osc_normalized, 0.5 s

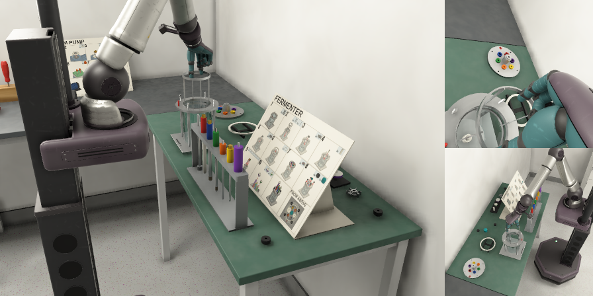R 398 405 280, -1 1 -100, 64 77 0, 47, tips 16 4 127, 15 89 128, 6 43 75, -10 40 66, -21 39 59. Base. Camera 33 -1090 711, 27 86 -43, 96 -30 0

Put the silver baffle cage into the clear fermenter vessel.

[-0.001, 0.003, -0.116, 0.000, 0.000, 0.000, -1.00, 0.000, 0.000, 0.000, 0.000, 0.000, 0.000, 0.000, 0.000, 0.000, 0.000, 0.000, 0.000, 0.000, 0.000, 0.000, 0.000, 0.000, 0.000]
